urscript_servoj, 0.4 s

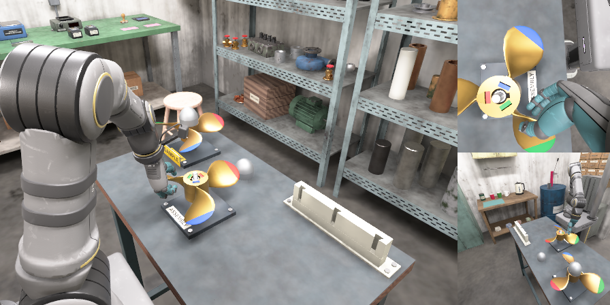R joints 19 10 69 124 -22 43 -156, 350 261 100, 62 45 -65, -46 -46 -76, 21, tips 12 22 105, 18 56 105, 4 56 105. Torso joints 544. Base. Camera 64 -340 589, 51 67 -53, 79 -61 -1
servoj([0.3340, 0.1668, 1.2120, 2.1651, -0.3915, 0.7449, -2.7186])
rq_move(188)
set_thumb([0.012, 0.022, 0.105])
set_index([0.018, 0.056, 0.105])
set_middle([0.004, 0.056, 0.105])
set_torso([0.544])
set_base([0.000, 0.000, 0.0000])

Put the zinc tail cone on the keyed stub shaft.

servoj([0.3410, -0.1069, 1.1488, 2.2236, -0.0095, 0.7557, -3.0208])
rq_move(187)
set_index([0.018, 0.056, 0.106])
set_base([0.000, 0.000, 0.0001])
